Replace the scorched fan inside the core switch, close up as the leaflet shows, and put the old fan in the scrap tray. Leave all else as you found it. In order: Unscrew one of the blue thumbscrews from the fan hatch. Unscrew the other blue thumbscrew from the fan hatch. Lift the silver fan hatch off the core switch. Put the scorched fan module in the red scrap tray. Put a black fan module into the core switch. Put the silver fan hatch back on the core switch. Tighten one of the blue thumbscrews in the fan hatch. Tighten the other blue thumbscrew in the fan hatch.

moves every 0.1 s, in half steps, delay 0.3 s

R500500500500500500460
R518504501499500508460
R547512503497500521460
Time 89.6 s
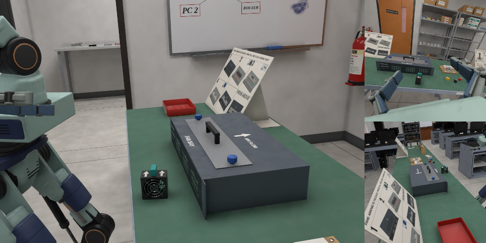C520 R424548412599507511513459410138e349459430

R576518505497500531460
R592522504496500537460
R600524503495500543460
R600526505495502545460
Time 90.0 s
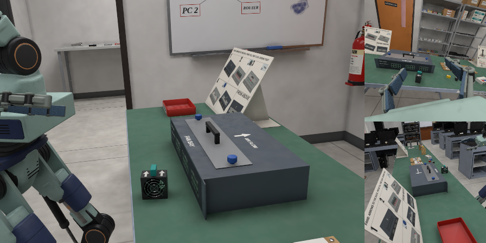C520 R434550413597520511519460410102e358454434

R598526505495502543465
R598524505495502543500
R600524503495502545500
R602522505493502546500
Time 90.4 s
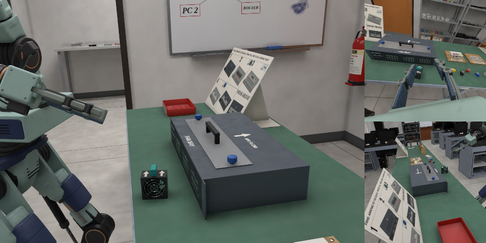C520 R453556414588547511530464412051e372446443

R596518503494502541500
R585514501493502535500
R581514500495502533500
R583514501495500533500e580520492
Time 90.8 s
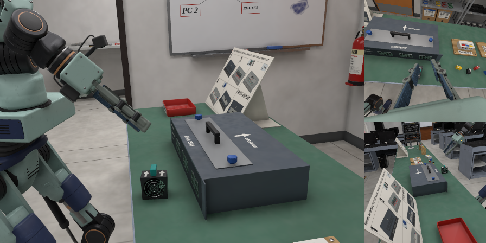C520 R475561416567574509541473413038e385444450

R585516503493500535500e587530489
R587520503494502537500e602542492
R593524502494504541500e623558499
R595526501492502542500
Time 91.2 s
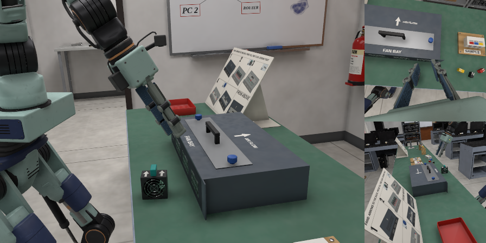C520 R493565416545589507548482414038e400447449

R591526502492502540500
R574524505495502531500
R557518503495500523500
R535510501498500514500
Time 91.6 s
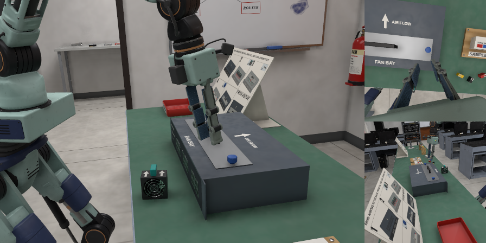C520 R513570417516599502552494415038e426460448

hold
hold
hold
R502504500500500498494
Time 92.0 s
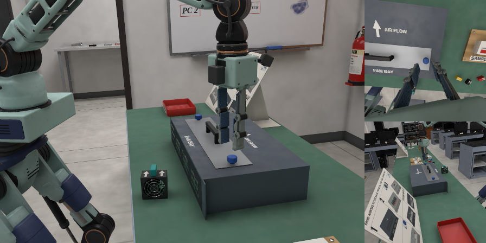C520 R524573418499600500552501414038e445478448

R502522500
R500540498
R501544496
R500538498
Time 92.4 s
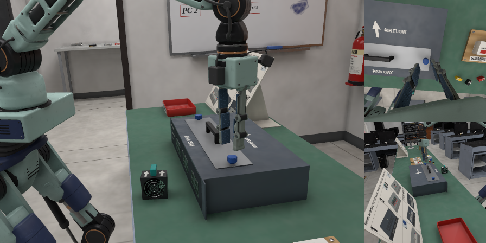C520 R524574418500600500552500414033e445478448

R500522500
R500508500
hold
R500500500500500500478
